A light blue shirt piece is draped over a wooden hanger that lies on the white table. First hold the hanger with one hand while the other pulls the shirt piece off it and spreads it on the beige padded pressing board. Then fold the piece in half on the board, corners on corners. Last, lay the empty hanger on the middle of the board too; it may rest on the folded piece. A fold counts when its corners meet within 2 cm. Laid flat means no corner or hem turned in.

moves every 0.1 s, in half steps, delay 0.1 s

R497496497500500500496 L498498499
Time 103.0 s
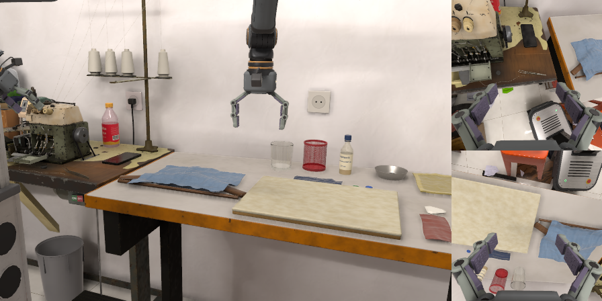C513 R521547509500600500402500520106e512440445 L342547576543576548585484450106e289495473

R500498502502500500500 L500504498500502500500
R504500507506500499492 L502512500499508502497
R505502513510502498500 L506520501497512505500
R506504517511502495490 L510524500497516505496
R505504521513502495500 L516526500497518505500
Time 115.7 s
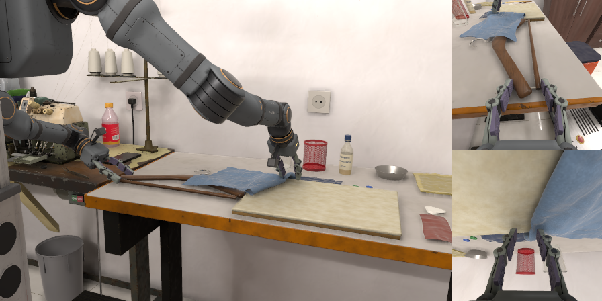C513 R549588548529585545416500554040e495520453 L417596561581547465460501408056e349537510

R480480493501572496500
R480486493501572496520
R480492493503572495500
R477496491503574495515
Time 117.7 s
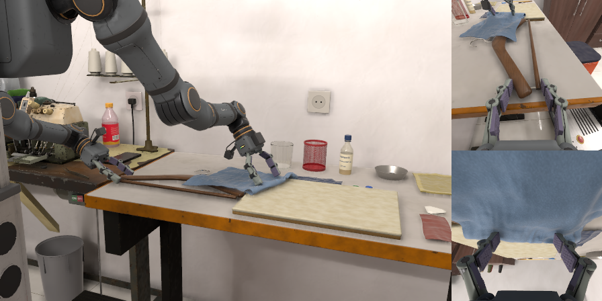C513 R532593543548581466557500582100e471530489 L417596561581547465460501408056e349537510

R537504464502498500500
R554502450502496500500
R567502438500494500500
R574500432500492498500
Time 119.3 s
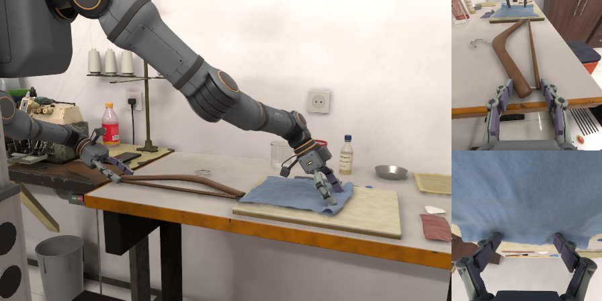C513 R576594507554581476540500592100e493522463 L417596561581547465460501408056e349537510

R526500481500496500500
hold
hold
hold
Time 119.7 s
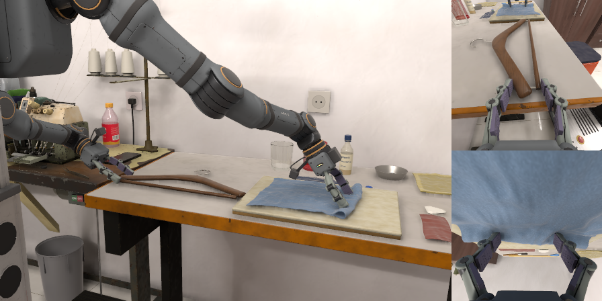C513 R580594504554581478538500593100e495520463 L417596561581547465460501408056e349537510

hold
R496484499502498501500
R484470504503498505500
R458466514507498513500
R432474525507500519500
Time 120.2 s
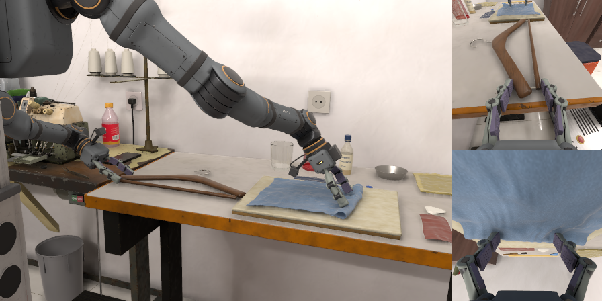C513 R580592504553582479537500593100e496519461 L417596561581547465460501408056e349537510

R428492526507500521500
R441508521506500517500
R464524511
R479530505
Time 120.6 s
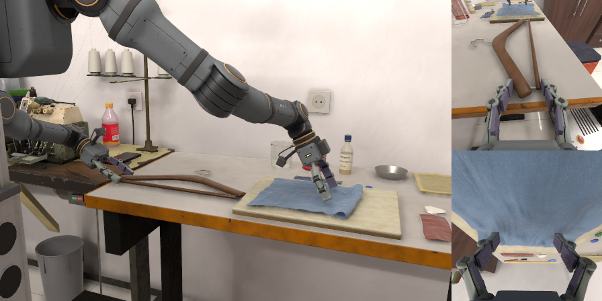C513 R570591508545587482537500593100e497518456 L417596561581547465460501408056e349537510

R479524507
R470512512
R455502517500502500500
R441500521
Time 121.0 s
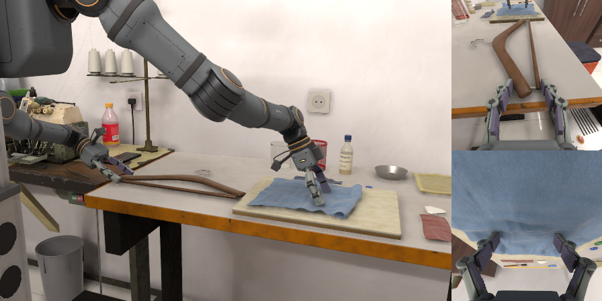C513 R565594510544588483537500593100e494521456 L417596561581547465460501408056e349537510

R434500524
R432500527500502500500
R442500523
R453500518
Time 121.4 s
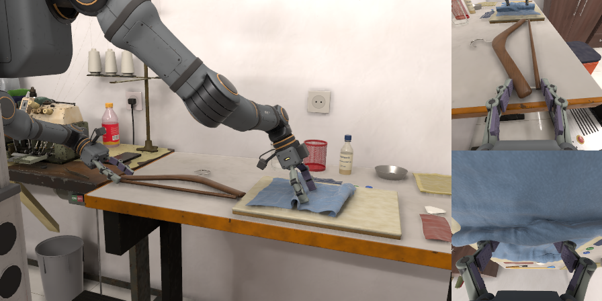C513 R556594514544588482538500592100e492523455 L417596561581547465460501408056e349537510

R469500510
hold
hold
hold
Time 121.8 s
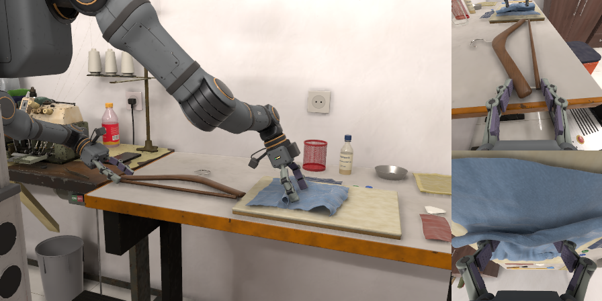C513 R551594516544588482538500592100e490525455 L417596561581547465460501408056e349537510

hold
R494500501
R488500503
R483500504
R479498505
R481486505
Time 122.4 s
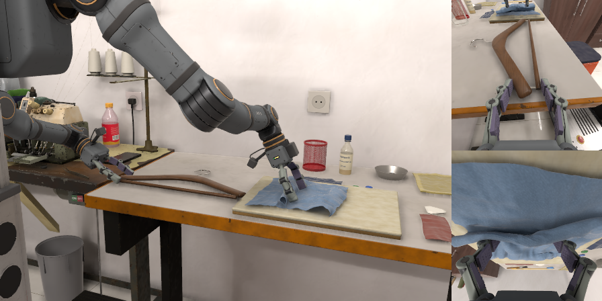C513 R550594516544588482539500592100e490525455 L417596561581547465460501408056e349537510

R492472502
R524464488500502502500
R555466474
R585476461501504504500
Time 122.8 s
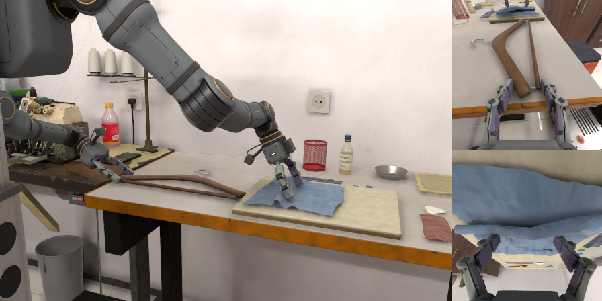C513 R549591517544588482539500592100e491524454 L417596561581547465460501408056e349537510

R600484455503504503500
R604488452503504503500
R596490454502504501500
R578492464
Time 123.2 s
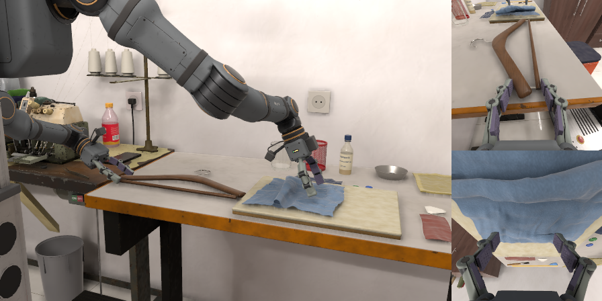C513 R564589510541589482541500591100e497518454 L417596561581547465460501408056e349537510

R555494474500502500500
R529496485
R513496493500500500500
hold
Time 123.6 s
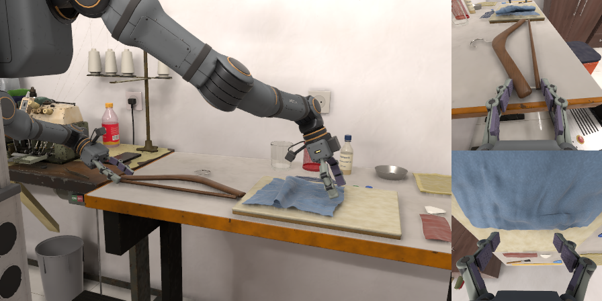C513 R575588505540590482542500591100e499515458 L417596561581547465460501408056e349537510

hold
hold
R494508499500498500495
R488518503
R484526504500496500500
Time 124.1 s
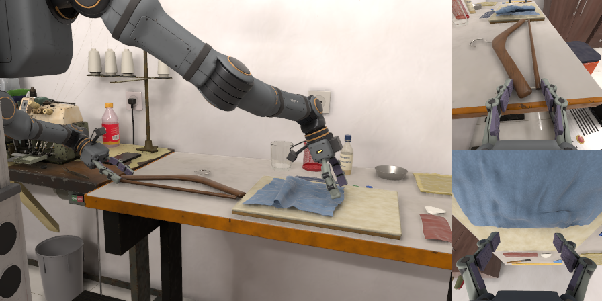C513 R576588505540590482542500591100e499515458 L417596561581547465460501408056e349537510

R485524506
R486522503
R490518500
R501512496499500496500
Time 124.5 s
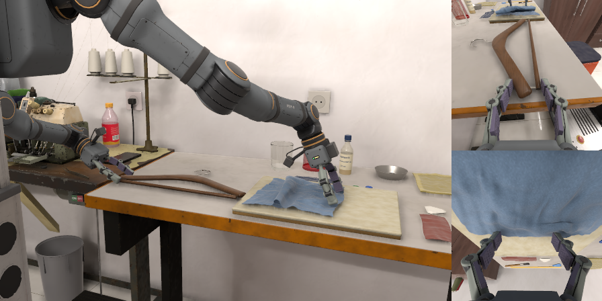C513 R574592506540590482540500592095e497517459 L417596561581547465460501408056e349537510

R518506491498500492504
R535502485495498487500
R549502480492498483505
R554500478493496481500
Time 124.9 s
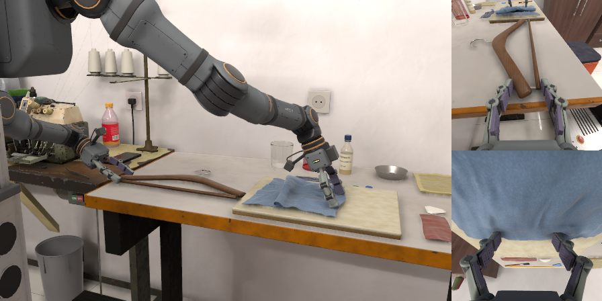C513 R576594505543588481540500592098e497518461 L417596561581547465460501408056e349537510

R556498476493496479500
R557498474491496480500
R558500475491498480500
R549500480494498483500
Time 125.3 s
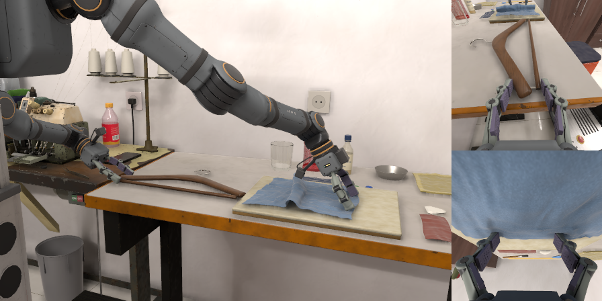C513 R585594502552582478538500592101e496518466 L417596561581547465460501408056e349537510

R537500485495498487500
R522500488
hold
hold
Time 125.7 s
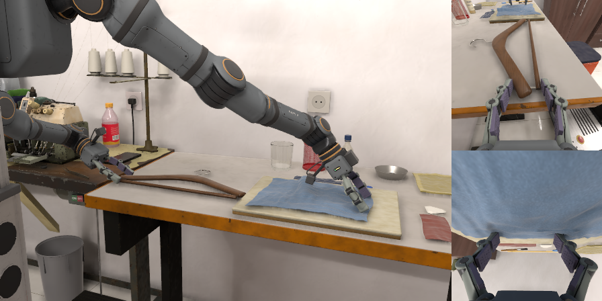C513 R592594499559577476537500593101e496515474 L417596561581547465460501408056e349537510

R499500496500500498500
hold
hold
hold
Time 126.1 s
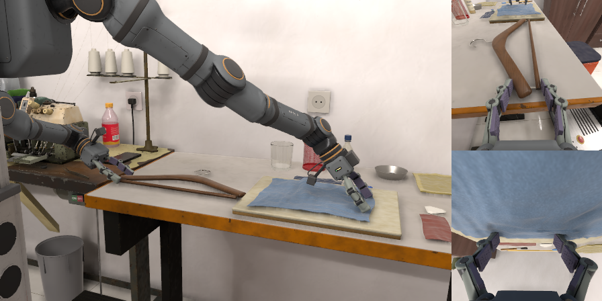C513 R593594499560577476537500593101e496515474 L417596561581547465460501408056e349537510

R498486492499494504500 L501500496498500500510
R497470488500486510500 L501500496498500500526
R495444479501474520500
R487428472501462529486 L497492497500502500520
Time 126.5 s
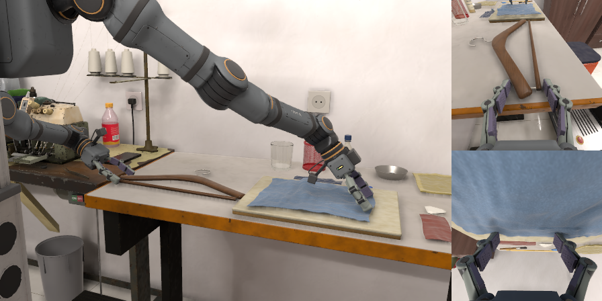C513 R593592498558578478534501594100e497516470 L418597561581547465460500408071e349537510

R479434464498454535500 L484480500
R473454457499448539470 L470466503500500500505
R471478447500448541500 L448444507
R470492437500446541461 L432424508
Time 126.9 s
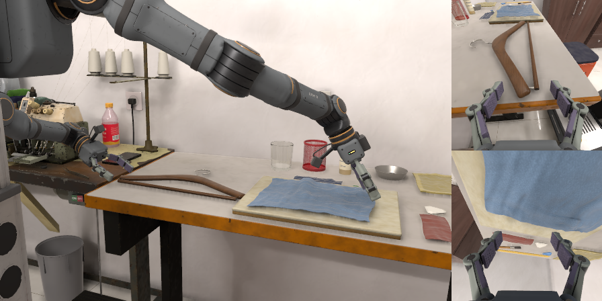C513 R591583492547588491509506599087e504507450 L415594561581547464460500409090e348538509

R469500431500448541500 L419412505
R468502430500448541474 L416408502
R469500431499450539500 L426422500
R472500437500454535487 L444442499
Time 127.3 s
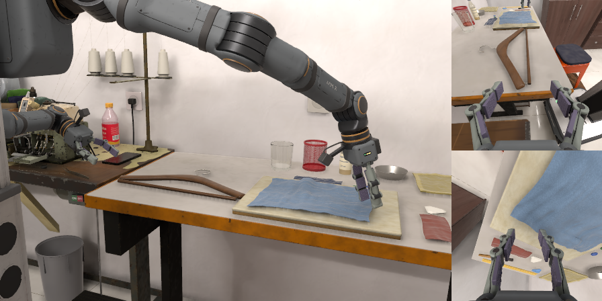C513 R586584481527596501478505597042e508495442 L403580562581548465460500408090e341541504

R479500448500462527500 L467466498
R482502461499472521500
R488500476499484513500
R491498490
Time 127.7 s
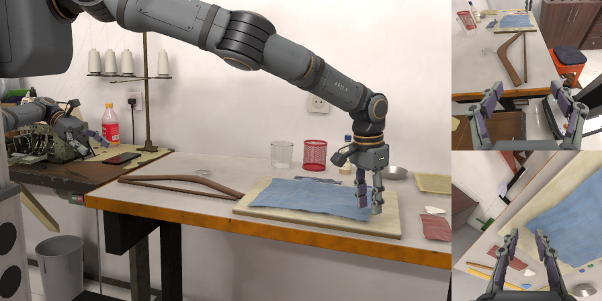C513 R584585473510599505457500590034e508495443 L397574562581547465460500408090e335542503

hold
hold
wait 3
R495496497
R493496498
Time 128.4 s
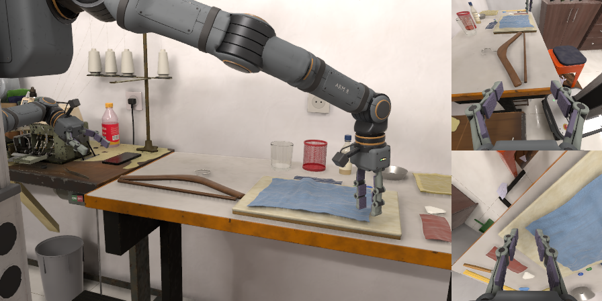C513 R583585472509599505456500590034e508495443 L397574562581547464460500409090e335542503

hold
hold
hold
hold
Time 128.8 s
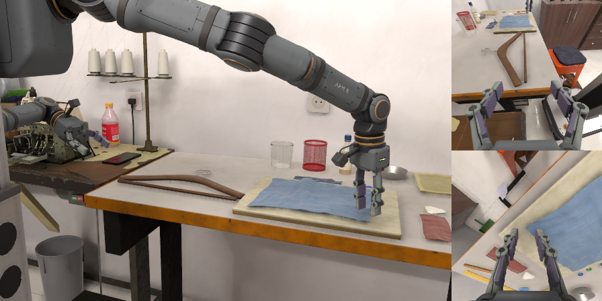C513 R583585472509599505457500590034e508495442 L397574562581547464460500409090e335542503

R498504500
R500514502
R499524502
R498528500500498500500
R496526501
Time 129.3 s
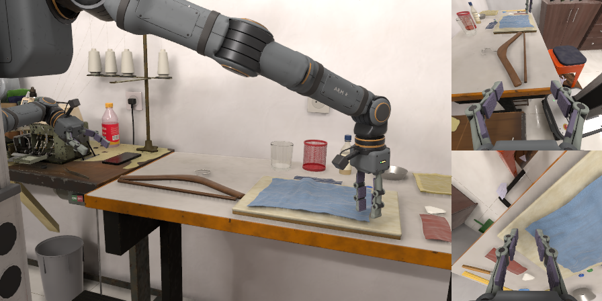C513 R583587473509599505457500590034e507498445 L397574562581547464460500408090e335542503

R496522501500498500489
R493514504
R490508509500500498478
R488500511
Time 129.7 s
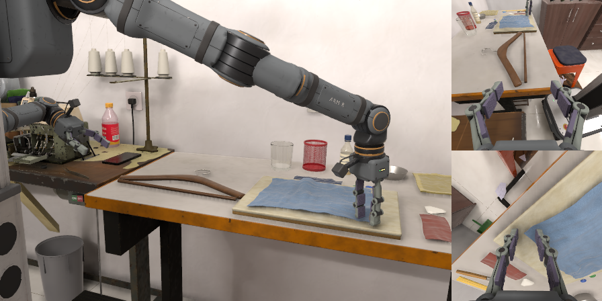C513 R583591473509599505456499590032e506503449 L397574562581547464460500408090e335542503

R488500511500500498477
R490500511
R490500511
R492498510
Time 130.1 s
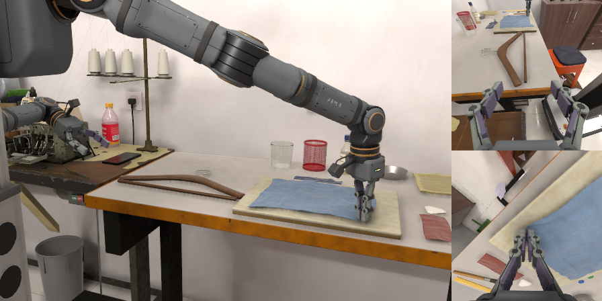C513 R582592475510599505456500590002e506503448 L397574562581547464460500409090e335542503

hold
hold
hold
hold
